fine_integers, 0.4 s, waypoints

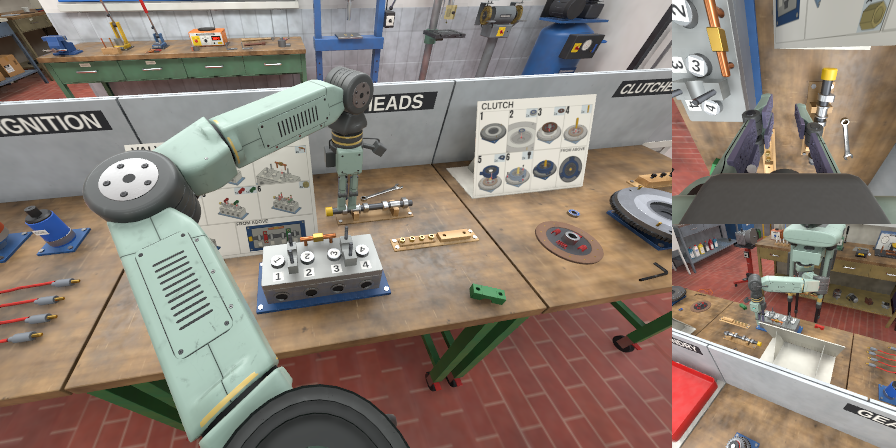R 727 -124 149, -1 0 -100, 100 0 -1, 28. Base. Head -10 44. Camera 237 -14 545, 71 -12 -69, -17 -98 0
72693,-12355,14853,-22217,-22124,125,2812,0,0,0,-1739,7680

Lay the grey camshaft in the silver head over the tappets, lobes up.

80675,-23367,10811,-22407,-22014,66,2812,4,-1,-1,-1721,7671
